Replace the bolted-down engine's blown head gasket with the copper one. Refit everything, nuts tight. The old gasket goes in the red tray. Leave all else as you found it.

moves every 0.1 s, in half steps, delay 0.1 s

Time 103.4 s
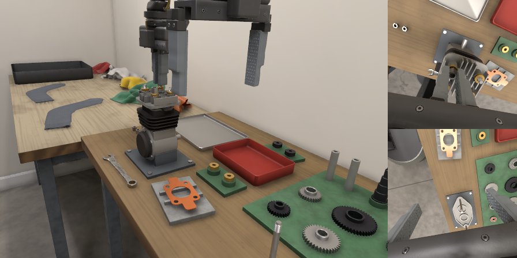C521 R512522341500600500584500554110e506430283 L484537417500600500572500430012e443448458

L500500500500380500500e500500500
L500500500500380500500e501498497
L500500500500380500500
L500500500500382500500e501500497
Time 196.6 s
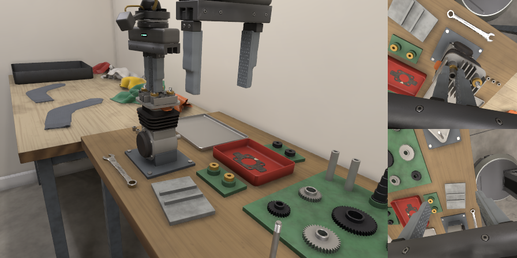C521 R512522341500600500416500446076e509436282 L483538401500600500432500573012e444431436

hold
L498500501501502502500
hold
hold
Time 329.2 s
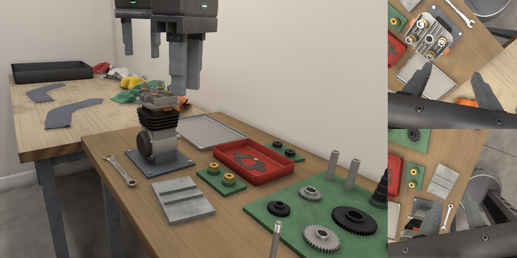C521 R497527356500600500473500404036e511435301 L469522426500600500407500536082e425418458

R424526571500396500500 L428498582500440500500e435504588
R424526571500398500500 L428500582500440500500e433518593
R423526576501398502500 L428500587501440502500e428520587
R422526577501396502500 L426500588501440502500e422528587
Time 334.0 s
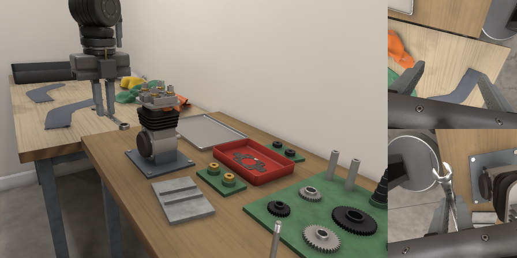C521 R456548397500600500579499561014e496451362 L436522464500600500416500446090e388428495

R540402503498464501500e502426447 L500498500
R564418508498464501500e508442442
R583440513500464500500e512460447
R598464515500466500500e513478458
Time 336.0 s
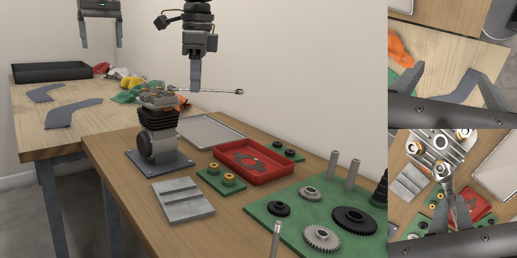C521 R505538405500600501512499599014e502441348 L436522465500600500416500446090e388428495

hold
hold
R501500491498514501500
R497500484500530500500
R496500480500538500500
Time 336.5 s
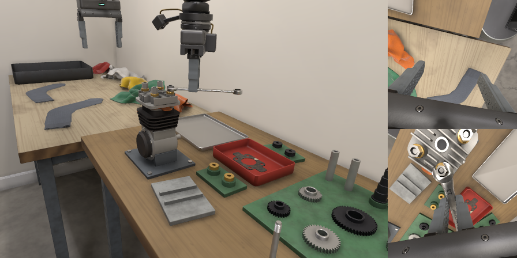C521 R505538405500600500516500599014e502441348 L436522465500600500416500446090e388428495

R493498479500538500500
R493498477498540501500
R491498478498540501500
R489498479498540501500
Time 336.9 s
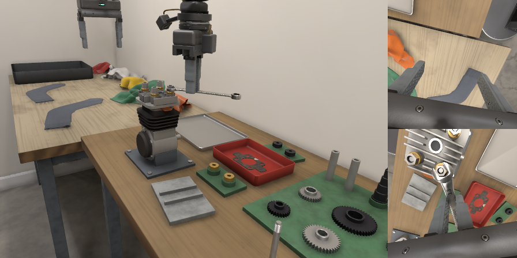C521 R504538401500600501542499591014e505442344 L436522465500600500416500446090e388428495

R487498479498540501500
R485498480498540501500
R483498481499538503500
R487498486499524503500
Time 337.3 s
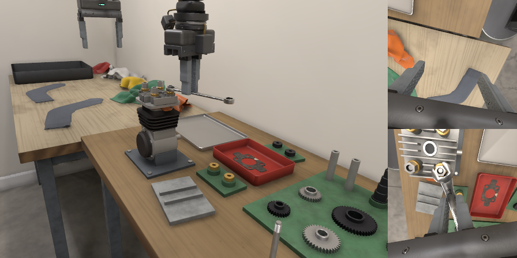C521 R502538398501600501565499576014e507443341 L436522465500600500416500446090e388428495

hold
hold
R499498498499494503500
R503498501498484501500
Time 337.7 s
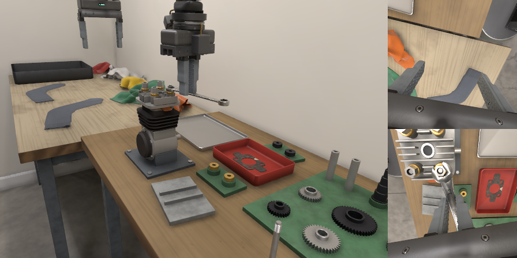C521 R501538397501600501572499570014e507444340 L437522465500600500416500446090e388428495

R511498500500486500500
R515500494500492500500
R519496490
R519490488500500500500
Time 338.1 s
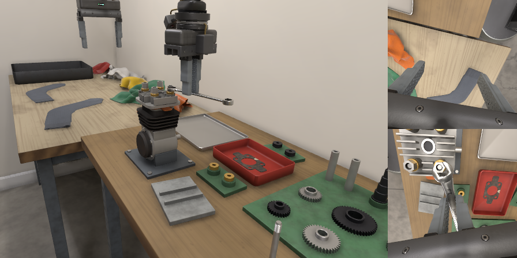C521 R503538397500600501566499575014e507444340 L436522465500600501416500446090e388428494

R503474492500510500500
R481462497500526500500
R449472502500556500500
R424488504498586501500e493498514
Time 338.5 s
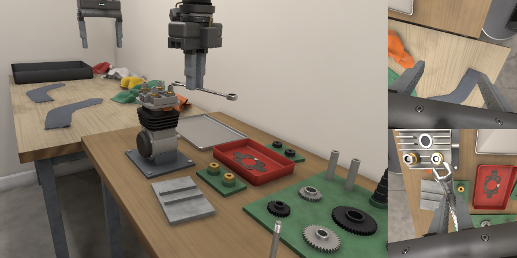C521 R504533395500600501572500569014e507441337 L436522464500600501416500446090e388428495

R410498503498598501500e492504523
R410498503500602500500e492508527
R410500503500602500500e483492531
R409502501500602500500e476486536
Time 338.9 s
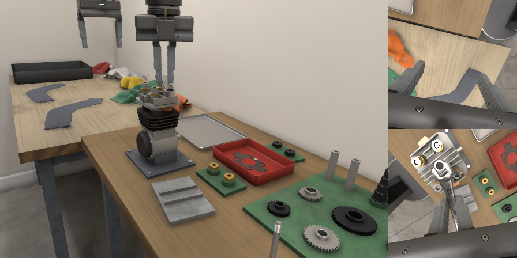C521 R487532396501600500600499509014e506442341 L436522465500600500416500446090e388428495

R409502501500602500500e476496541
R416506503500596500500e479508543
R444524502499564503500e489522535
R477538501499528503500
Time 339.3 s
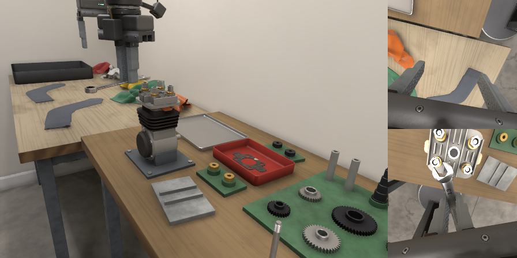C521 R468533396501600500580499441014e501441350 L436522465500600501416500446090e388428494

R499530507
R508510514500502500500
R509500516
R509498516
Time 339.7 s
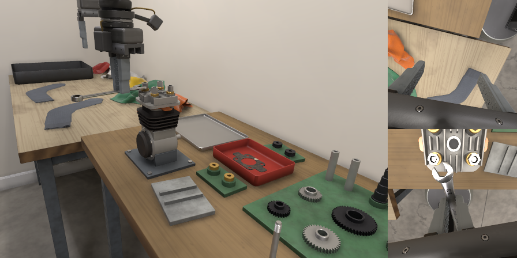C521 R466538398500600500572500431014e500445354 L437522464500600501416500446090e388428494

R510498518
R508500514
R505500507
hold
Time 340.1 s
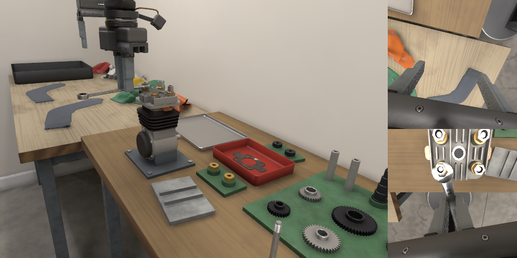C521 R467538401500600499572499431014e499446355 L436522465500600501416500446090e388428494

hold
hold
hold
R496500506500516500500
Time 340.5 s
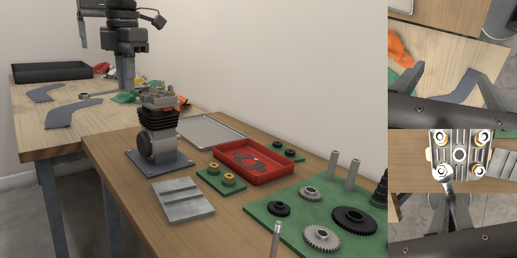C521 R467538401500600500572500431014e499446355 L436522464500600501416500446090e388428494

R491500510500532500500
R488498514500538500500
R489498515500540500500
R490498517502540499500
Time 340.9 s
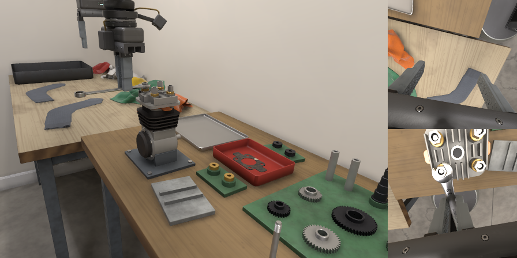C521 R466538403500600499559499419014e499447357 L436522465500600501416500446090e388428494

R490498517502540499500e487492514
R491498519502540499500e480480515
R491498521502540499500e484488513
R494498522503542501500e489500511
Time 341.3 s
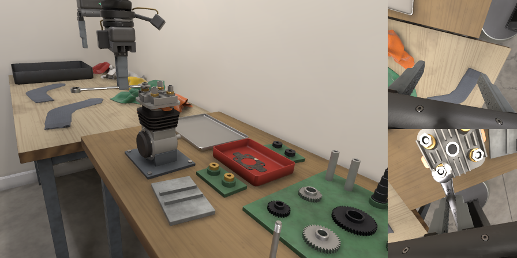C521 R464538406501600499535499406014e496445360 L436522464500600501416500446090e388428495

R496498521503538501500
R498498516503526501500
R498498512
hold
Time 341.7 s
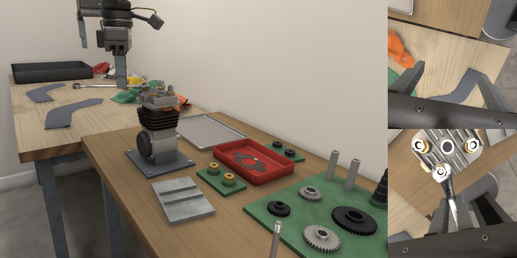C521 R463538409500600499513499401014e494446362 L436522464500600501416500446090e388428494

hold
R500498500502494499500
R501498493502484499500
R495498489500486500500
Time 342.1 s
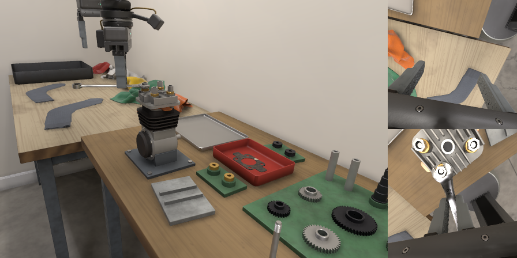C521 R463538409501600500516500401014e494446362 L436522464500600501416500446090e388428494

R487500490
R480498489
R480492489500502500500
R492474501500512500500
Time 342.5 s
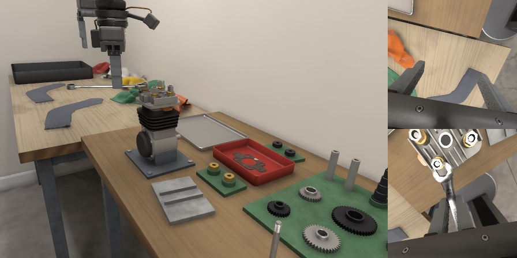C521 R460538407501600500520499402014e494445362 L436522465500600501416500446090e388428495

R507462517501530502500
R524470542501562502500e488486507
R537490562500590500500e475490523
R543498575500604500500e473506533
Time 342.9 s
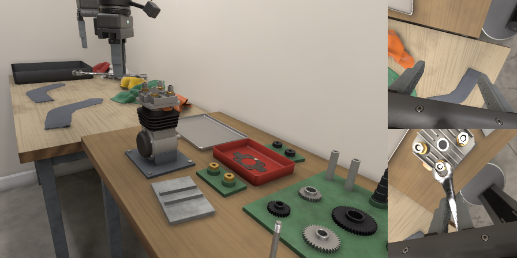C521 R463532412500600500487500401014e493442362 L436522464500600501416500446090e388428495

R543500575500604500500e474518537
R544502573500606500500e467514540
R541506567501600497500e465520541
R528522547501568497500e479532533
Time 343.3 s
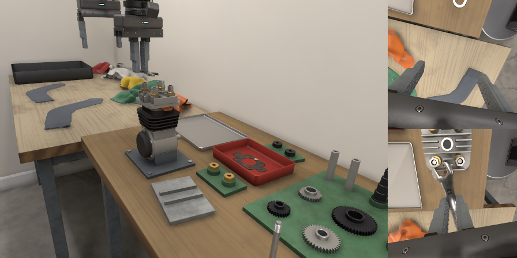C521 R472532428499600499421499438014e486444369 L436522465500600501416500446090e388428495

R515538520500532500500
R511530500
R512512488
R512500482
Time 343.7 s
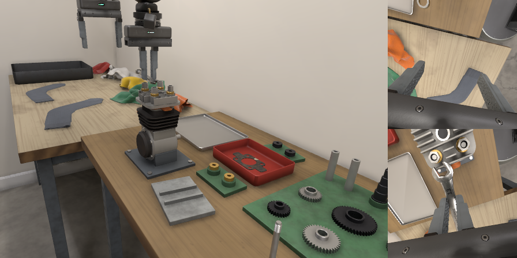C521 R475538432499600499409499458014e484450374 L436522465500600500416500446090e388428495

R510498483
R513498486
R511500489
R506500493
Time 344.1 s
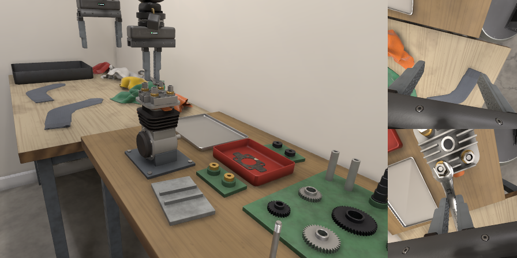C521 R478538429499600499409499458014e487450371 L436522464500600501416500446090e388428495

hold
hold
hold
R507498501499516498500
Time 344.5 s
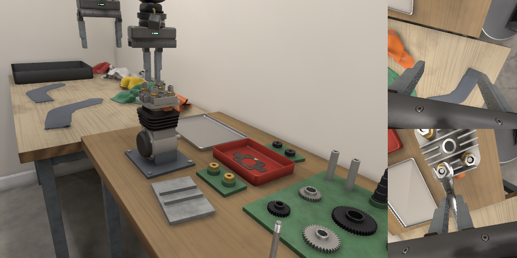C521 R478538429499600499409499458014e488450371 L436522465500600500416500446090e388428495

R515498505499532498500
R519500505500538500500
R521500504502538499500e501498497
R522500501502538499500e497490499
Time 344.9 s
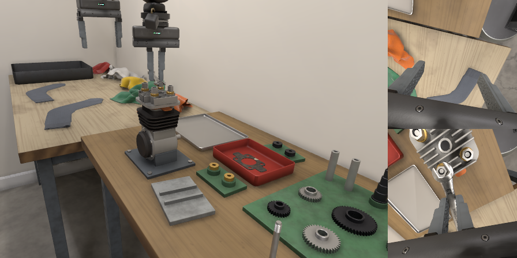C521 R481538430499600499403499478014e488452371 L436522465500600501416500446090e388428495

R522500501499540498500e499496498
R524500501499540498500e504504498
R525500498499540498500e506508498
R526500495499540498500e505502496
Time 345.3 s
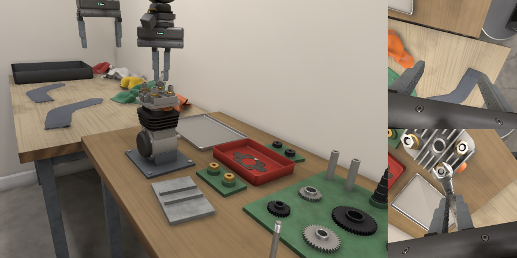C521 R484538430499600500400499504014e488451371 L436522465500600501416500446090e388428495

R526500495499538498500e502494495
R520500496499526498500e500492496
hold
hold
